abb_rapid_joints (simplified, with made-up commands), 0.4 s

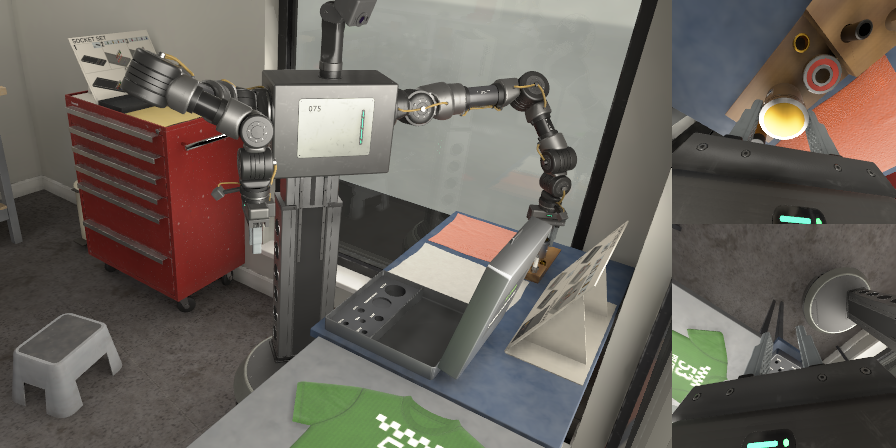R joints 122 39 -126 135 -63 8 90, 399 -268 233, 0 0 -100, -100 0 0, 34. L joints 12 101 -62 94 -40 8 69, 225 700 54, 0 0 -100, -36 -93 0, 58. Torso joints 781. Base. Camera 1596 -469 916, -84 28 -45, 29 96 7
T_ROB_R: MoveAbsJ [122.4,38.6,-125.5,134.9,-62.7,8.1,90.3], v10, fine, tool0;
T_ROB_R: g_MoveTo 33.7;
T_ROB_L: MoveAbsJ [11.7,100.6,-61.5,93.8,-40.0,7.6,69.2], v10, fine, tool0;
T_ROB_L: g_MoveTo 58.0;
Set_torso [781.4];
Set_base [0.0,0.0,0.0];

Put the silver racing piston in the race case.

T_ROB_R: MoveAbsJ [122.3,38.5,-125.5,134.9,-62.7,7.9,90.3], v10, fine, tool0;
T_ROB_L: MoveAbsJ [22.0,99.6,-68.7,93.3,-43.3,6.6,67.5], v150, fine, tool0;
T_ROB_L: g_MoveTo 48.0;
